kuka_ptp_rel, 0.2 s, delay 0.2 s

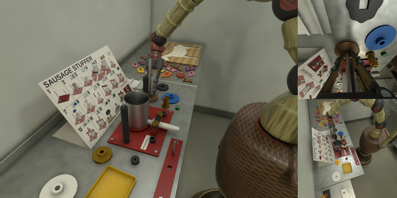R joints 16 33 31 75 29 62 -141, 618 -42 52, -14 49 -86, -96 -27 0, 27. Torso joints 261. Camera 185 618 560, 45 -68 -58, -83 -56 2

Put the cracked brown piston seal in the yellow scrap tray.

PTP_REL {A1 0.03, A2 -1.60, A3 -0.48, A4 0.70, A5 -0.36, A6 1.19, A7 0.73}
GRIP(16.4)
